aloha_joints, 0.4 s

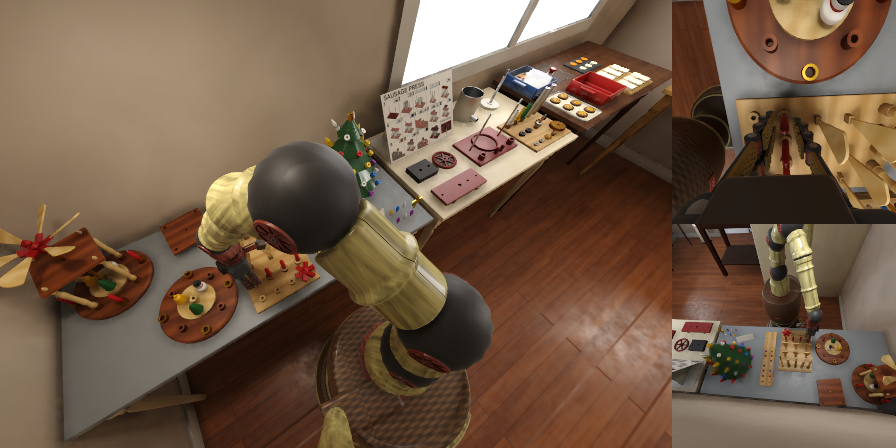R joints -40 6 37 99 -1 37 -60, 413 313 815, 0 -1 -100, 98 17 0, 28. Torso joints 112. Base. Camera 40 168 1590, 50 -21 -84, -38 -92 0
[-0.691, 0.107, 0.651, 1.735, -0.017, 0.647, -1.041, 0.22, 0.112, 0.000, 0.000, 0.000]

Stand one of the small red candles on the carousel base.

[-0.691, 0.109, 0.649, 1.733, -0.017, 0.650, -1.042, 0.00, 0.112, 0.000, 0.000, 0.000]
